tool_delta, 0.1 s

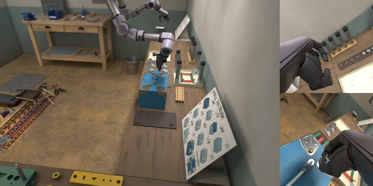R 143 611 1268, 1 100 1, -15 -1 99, 16, tips 16 30 124, 22 61 125, 5 61 126, -12 43 56, -28 40 50. L 245 460 1993, 5 100 0, -100 5 5, 7, tips 15 -31 108, 22 -62 109, 5 -43 74, -11 -40 66, -27 -38 59. Base. Camera 1623, 0 55 84, 100 0 0

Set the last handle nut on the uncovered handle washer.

R507503517501500499485t502518494i499492498m500490495r500499501l500499501 L500501500500500500501t500499500i500500500m500500500r500500499l500500500 B500500500
